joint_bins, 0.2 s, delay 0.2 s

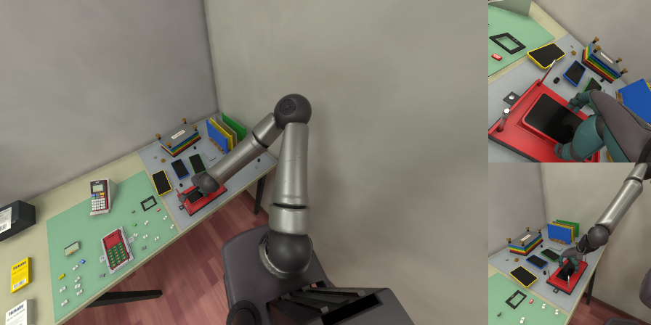R joints 20 57 61 126 55 -47 -76, 427 224 892, 0 0 -100, 92 39 0, 65, tips 15 8 125, 24 88 126, 7 88 125, -10 43 56, -22 41 51. Torso joints 721. Base. Camera 14 133 1599, 58 -17 -80, -28 -96 0

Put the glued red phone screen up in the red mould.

128 129 127 129 127 128 129 135 128 124 129 128 130 128 128 130 128 128 128 128 128 128 128 128 128 128 128
